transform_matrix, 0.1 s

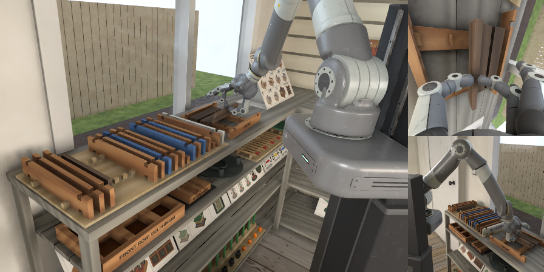R 224 -590 74, 44 -32 -84, 68 -50 54, 6, tips 0 -16 158, 30 95 176, 0 13 161, -30 95 176. Base. Camera 434 618 448, -9 -92 -39, -100 7 6
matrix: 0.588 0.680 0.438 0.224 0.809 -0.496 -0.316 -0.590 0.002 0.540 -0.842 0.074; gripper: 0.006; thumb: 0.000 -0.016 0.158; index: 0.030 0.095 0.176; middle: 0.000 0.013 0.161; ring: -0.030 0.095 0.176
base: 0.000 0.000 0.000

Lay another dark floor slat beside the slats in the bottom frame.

matrix: 0.588 0.679 0.439 0.230 0.809 -0.495 -0.318 -0.594 0.001 0.542 -0.840 0.069; gripper: 0.000; thumb: 0.000 -0.010 0.154; middle: 0.000 0.003 0.155
